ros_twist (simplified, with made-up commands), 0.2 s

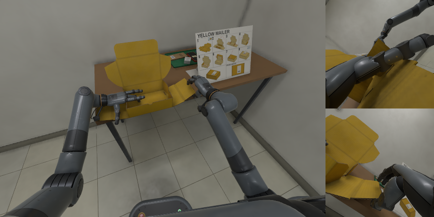R 634 -232 819, 63 17 -75, 73 18 66, 52, tips 17 12 124, 27 81 125, 6 81 124, -16 81 121. L 618 104 744, 26 -52 -81, -6 83 -55, 96, tips 123 0 32, 34 -148 90, 6 -90 130, -21 -138 104. Base. Head -7 49. Camera 125 -10 1259, 66 -8 -75, -12 -99 0

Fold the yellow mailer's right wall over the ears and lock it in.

right_twist: {linear: {x: -0.014, y: 0.030, z: 0.095}, angular: {x: 0.02, y: -0.13, z: 0.06}}
right_gripper: {position: 0.052}
right_thumb: {thumb_x: 0.000, thumb_y: 0.000, thumb_z: 0.000}
right_index: {index_x: 0.000, index_y: 0.000, index_z: 0.000}
right_middle: {middle_x: 0.000, middle_y: 0.000, middle_z: 0.000}
right_ring: {ring_x: 0.000, ring_y: 0.000, ring_z: 0.000}
left_twist: {linear: {x: 0.000, y: 0.000, z: 0.000}, angular: {x: 0.00, y: 0.00, z: 0.00}}
left_gripper: {position: 0.087}
left_thumb: {thumb_x: 0.000, thumb_y: 0.000, thumb_z: 0.000}
left_index: {index_x: 0.000, index_y: 0.000, index_z: 0.000}
left_middle: {middle_x: 0.000, middle_y: 0.000, middle_z: 0.000}
left_ring: {ring_x: 0.000, ring_y: 0.000, ring_z: 0.000}
cmd_vel: {linear: {x: 0.000, y: 0.000}, angular: {z: 0.00}}
head: {pan: 0.00, tilt: 0.00}
